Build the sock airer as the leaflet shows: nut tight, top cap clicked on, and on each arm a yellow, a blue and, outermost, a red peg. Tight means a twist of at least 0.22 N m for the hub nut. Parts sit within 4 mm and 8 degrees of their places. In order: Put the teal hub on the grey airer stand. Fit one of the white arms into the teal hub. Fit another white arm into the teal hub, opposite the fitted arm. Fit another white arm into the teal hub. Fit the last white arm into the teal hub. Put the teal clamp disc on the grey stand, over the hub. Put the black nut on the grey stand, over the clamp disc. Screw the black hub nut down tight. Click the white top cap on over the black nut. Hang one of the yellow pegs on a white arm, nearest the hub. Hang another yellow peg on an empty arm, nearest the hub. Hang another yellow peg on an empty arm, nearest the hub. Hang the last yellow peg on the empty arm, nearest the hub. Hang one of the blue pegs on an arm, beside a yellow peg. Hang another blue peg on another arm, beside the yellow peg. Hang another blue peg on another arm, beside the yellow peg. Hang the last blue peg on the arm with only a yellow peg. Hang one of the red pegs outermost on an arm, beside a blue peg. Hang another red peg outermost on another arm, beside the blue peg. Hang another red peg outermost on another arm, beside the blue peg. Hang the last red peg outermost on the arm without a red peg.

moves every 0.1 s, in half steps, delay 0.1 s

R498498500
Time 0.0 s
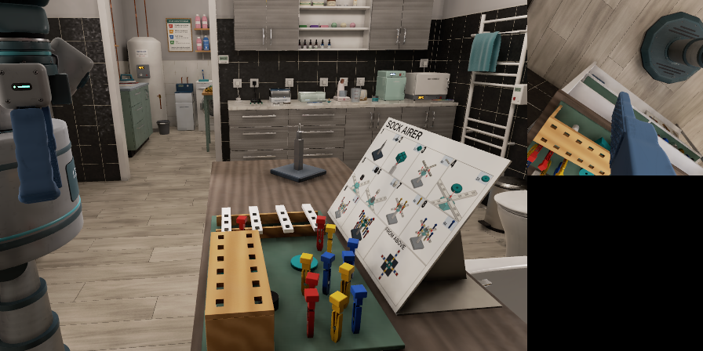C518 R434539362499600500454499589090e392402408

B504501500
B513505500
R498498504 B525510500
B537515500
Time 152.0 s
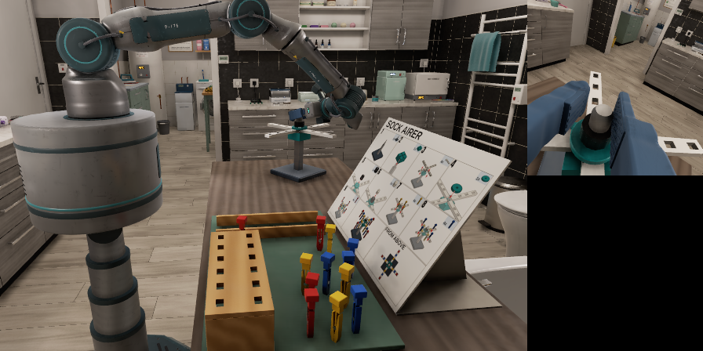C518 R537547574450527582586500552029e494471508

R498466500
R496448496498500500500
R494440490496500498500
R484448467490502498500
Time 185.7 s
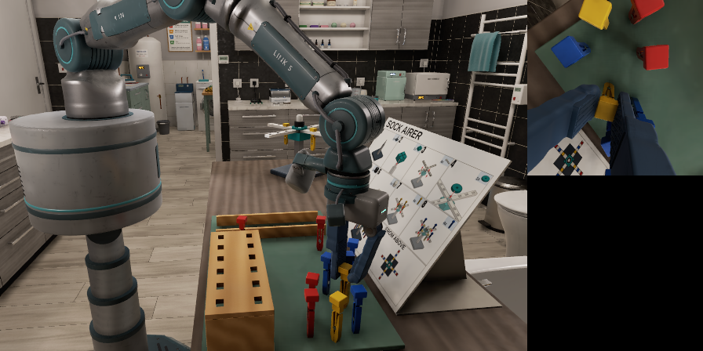C518 R537585381499600500424499565018e474468430

R496494502
R496480502
R498464502
R498454502
R496458502
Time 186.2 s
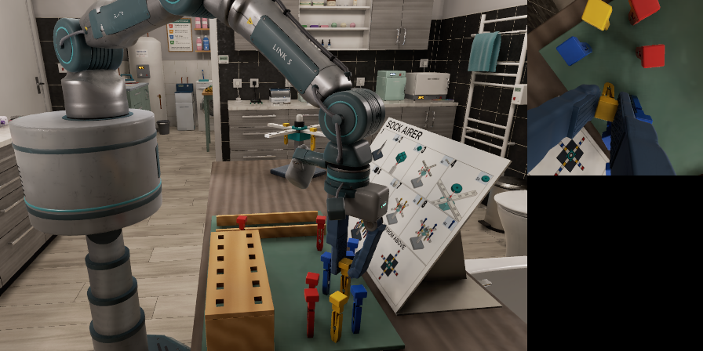C518 R537581381499600500424499565018e473463430

R496472500
R496488500
hold
hold
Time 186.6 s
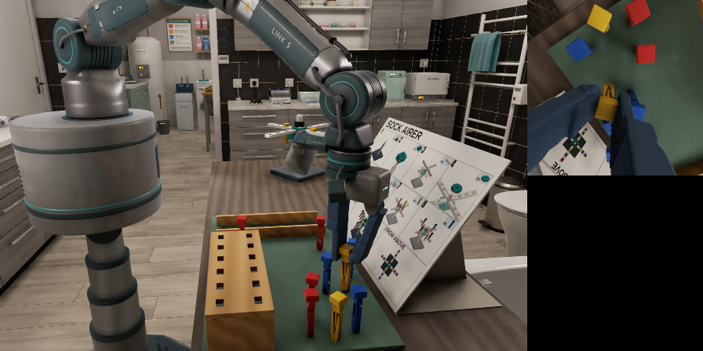C518 R537576381499600500424499565018e473461431

R498476504
R498450506
R499420518500496498500
R498406536500492500500
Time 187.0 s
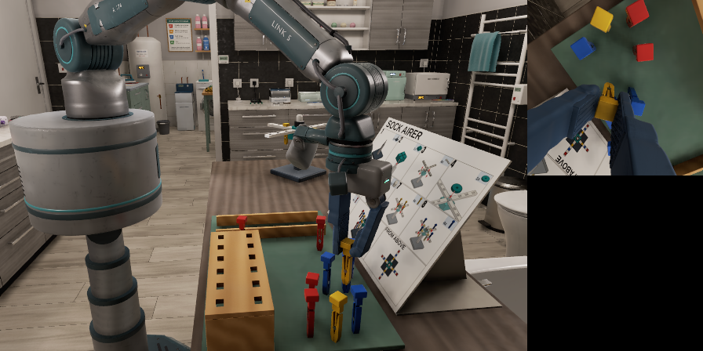C518 R537570382499600500424499565018e471454432

R501404564500486500500
R502418588500482502500
R503440608500478502500
R503460618502476502500
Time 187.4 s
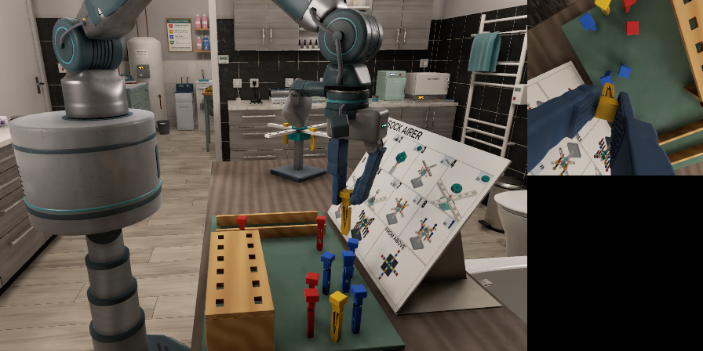C518 R538552396500600499418500557018e469437444

R504472624502474502500
R504476624502474502500
R504476624502474500500
R504476624502474500500
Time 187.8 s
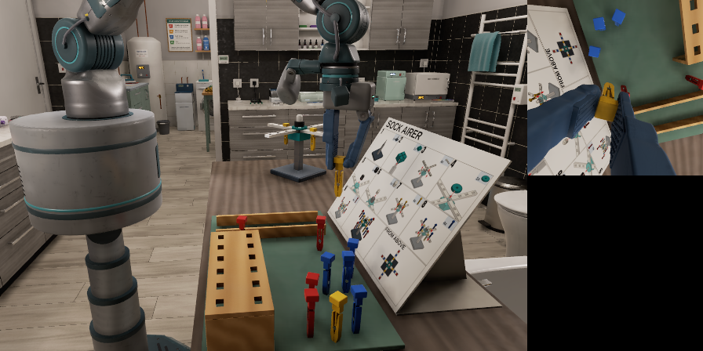C518 R539547421499600499409499541018e468426457

R506474624500474500500
R504476624500474500500
R504476624502474500500
R504476624502474502500
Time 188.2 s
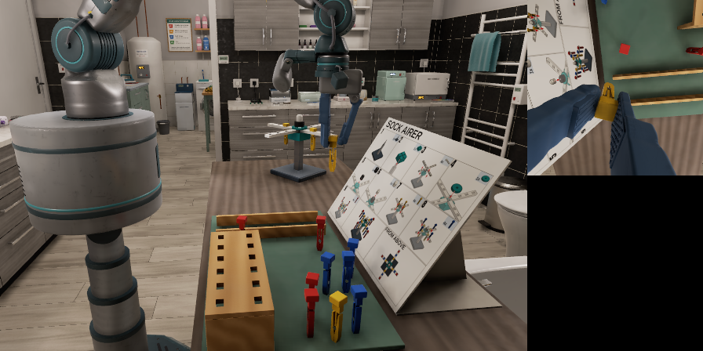C518 R540542447500600499403500522018e467419471

R506476624502474502500
R504478624502474500500
R504476622502474500500
R504476622502474500500
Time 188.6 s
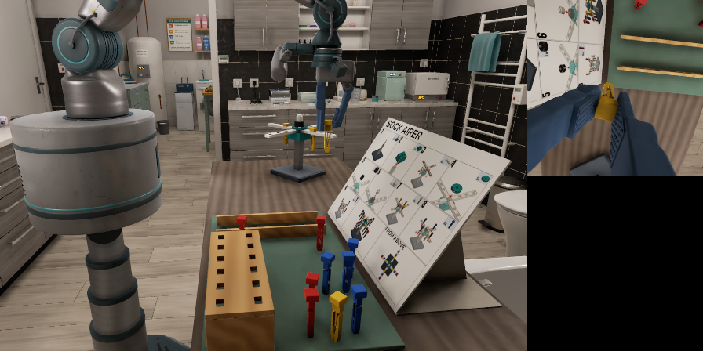C518 R542538472499600499400499504018e466416484

R506480624502474500500
R504482626500474500500
R504486626500474500500
R504490626502474500500
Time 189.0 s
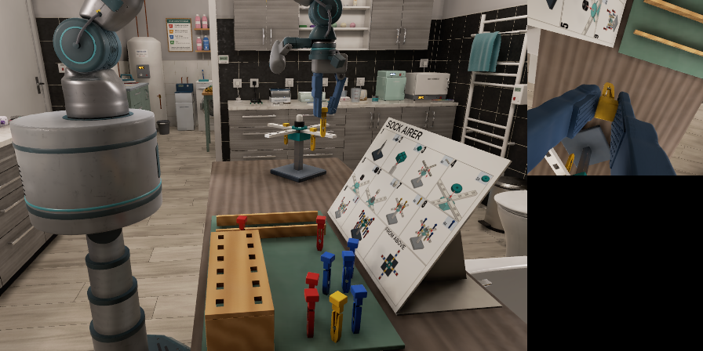C518 R543535498499600498401499485018e465415496

R504496624502474500500
R504500624502474500500
R504506624502474500500
R504510624502474500500
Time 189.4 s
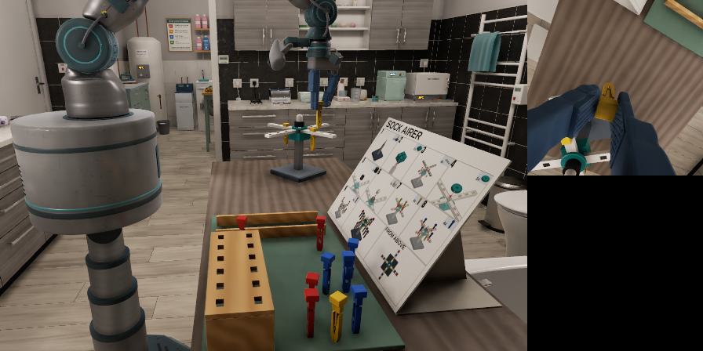C518 R544534524499600499406498466018e467419509

R504512624502474500500
R504514624502474500500
R504516624502474500500
R504516622502474500500
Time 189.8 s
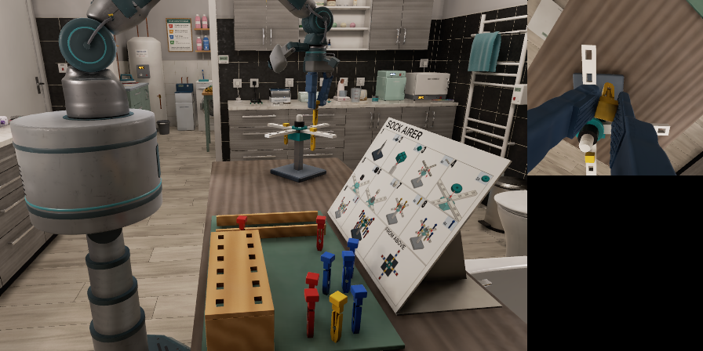C518 R545538550498600498414498449018e469427522

R503514616500476500500
R503514606500478500500
R502510582502482498500
R500506554502488498500
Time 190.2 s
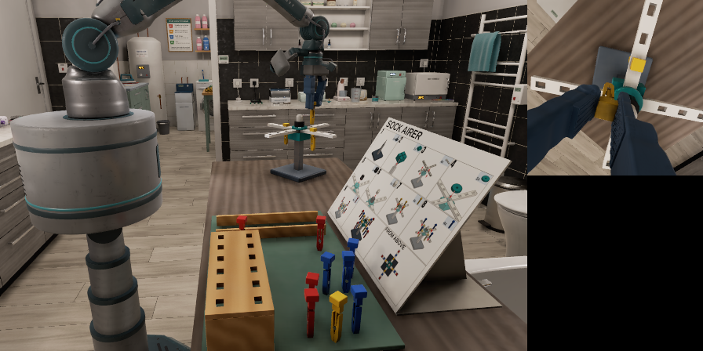C518 R546541574498600497424497435018e471437534

R499500524
hold
R500498498502500500500
hold
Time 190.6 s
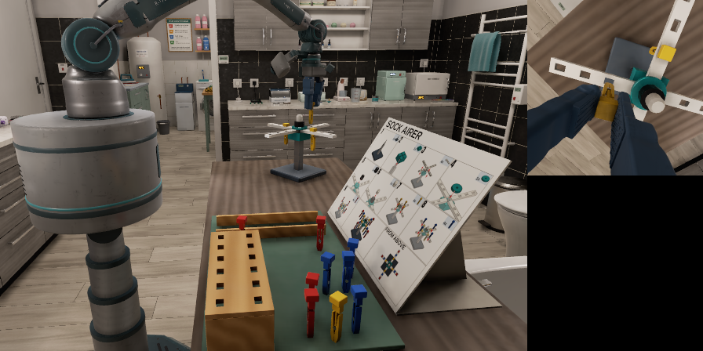C518 R547542579499600498426498433018e472439535

hold
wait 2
R498498496
R498498494
hold
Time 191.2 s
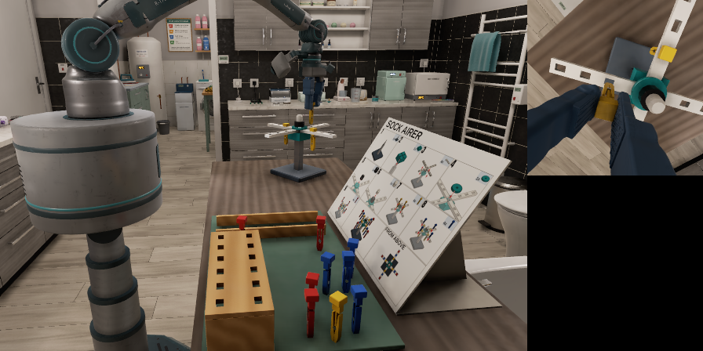C518 R547542578499600498426498433018e472439535

hold
hold
R498506498
R500516500
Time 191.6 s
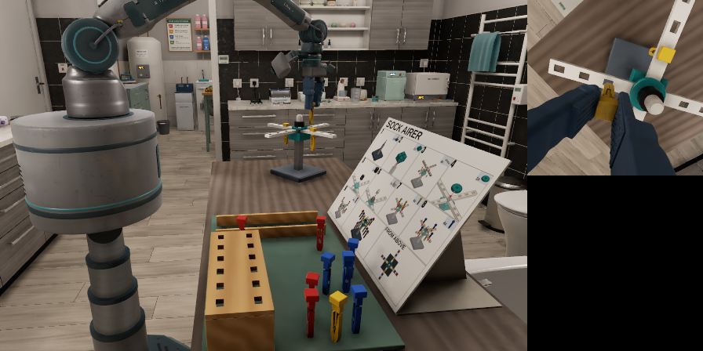C518 R547543578499600498426498433018e472439535

R500526498
R498530498
R498542498500500498500
R498554498
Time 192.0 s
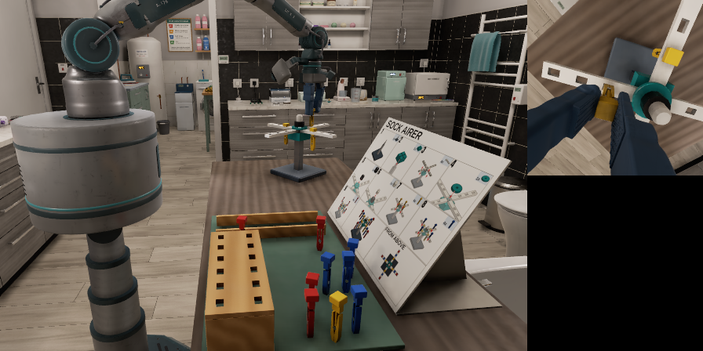C518 R547550578499600498426498433018e473442536

R498550498
R498534498
R498514498
hold
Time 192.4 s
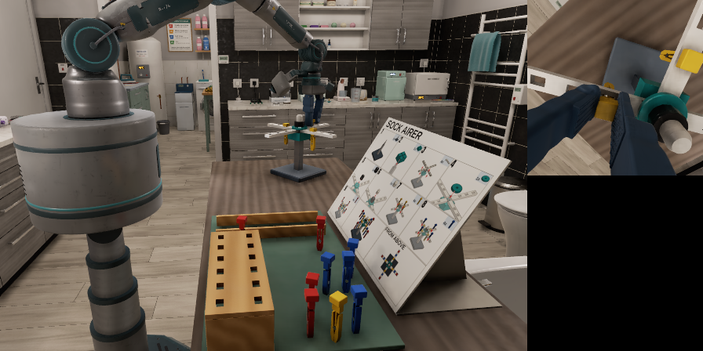C518 R547558578499600498426498433018e475446537

hold
R498498498500500500515
R498498498500500500508
hold
hold
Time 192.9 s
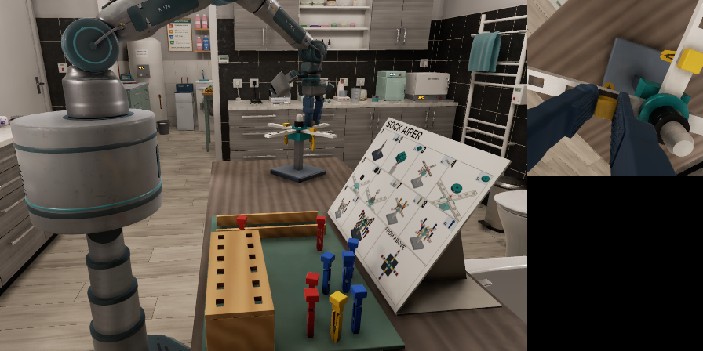C518 R547558578499600498426498433032e475446537

hold
hold
R496486498
R496468498
R496446490
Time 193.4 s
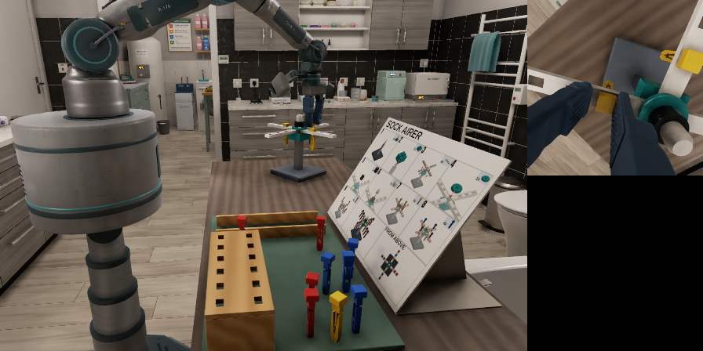C518 R547557578499600498426498433026e474445537

R495430478500504500500
R494434452500510500500
R490456418500518500500
R491484390500524500500
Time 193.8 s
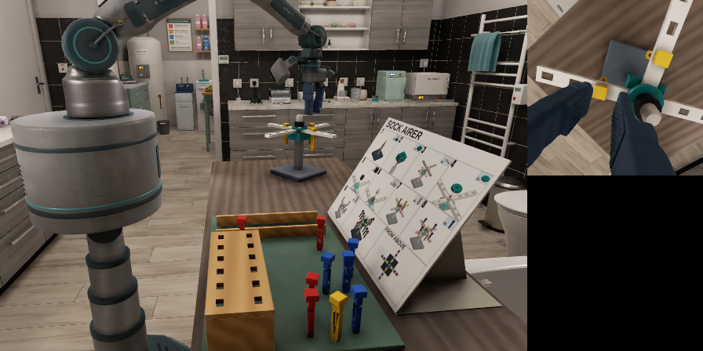C518 R546544571500600498423499436026e471434530

R490504376500526500500
R490516374500528500504
R488518374500528500500
R488518372498528500500
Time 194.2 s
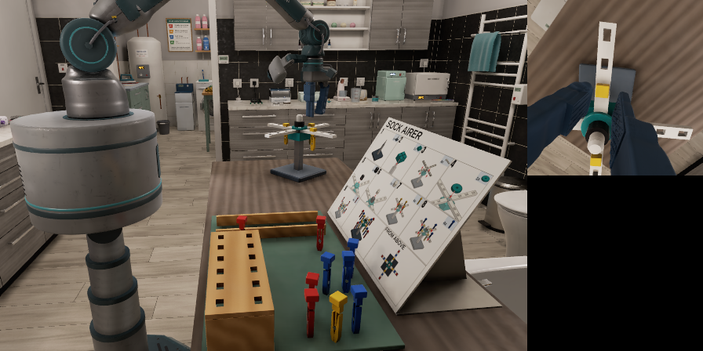C518 R545546546500600499412499452030e471426517

R488516372498526500500
R488518374498526500500
R488518374500528500500
R488518374498528500500
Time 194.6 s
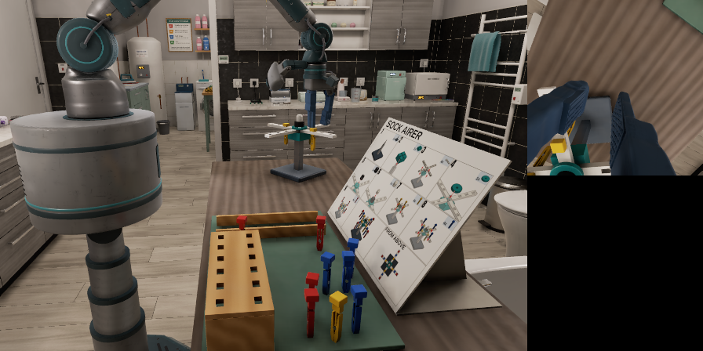C518 R543550520500600499405499470030e472423504

R488518372498526500503
R486518374498526500500
R486518374500528500500
R488518376498528500500
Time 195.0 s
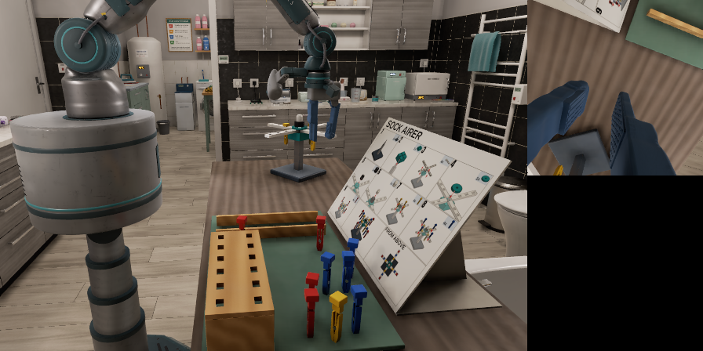C518 R541554493499600500401499489033e473423490

R488516374498528500494
R488518374498526500500
R488518374498526498500
R488518376498528498500
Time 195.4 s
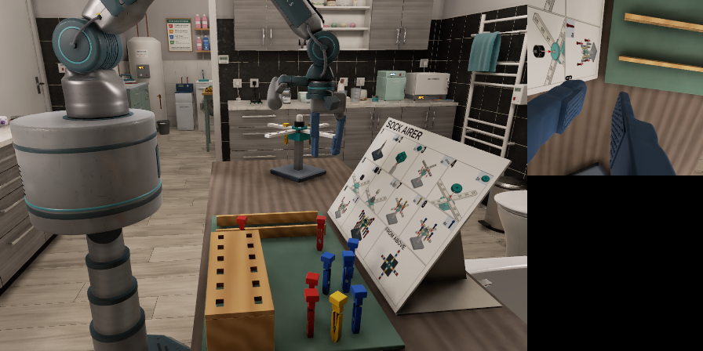C518 R539559467499600500400499509027e474426476

R486516376498528500500
R486516374498528500500
R488516374498526500500
R488518374500526500500
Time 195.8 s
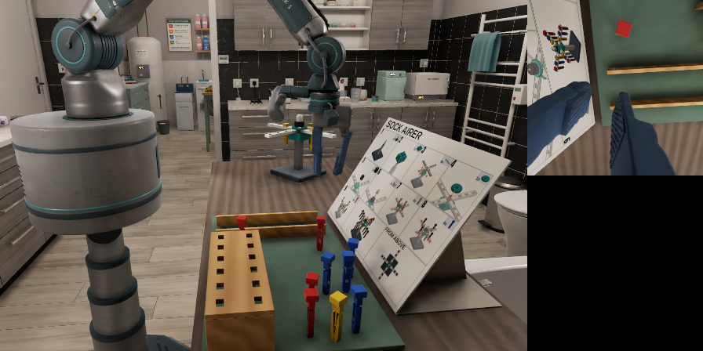C518 R537563441499600500404499529027e474431461

R488518376500528498500
R488518374498528498500
R486518374498526500500
R488518374498526500500
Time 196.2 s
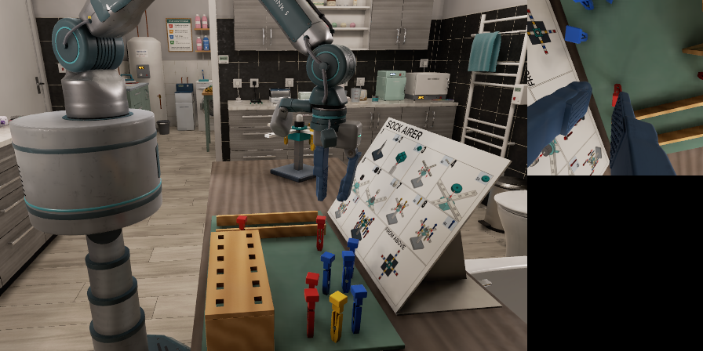C518 R535567415499600501412499547027e473440446

R488518376498528498500
R488516376498528498500
R486516376498528500500
R488518378498526500500
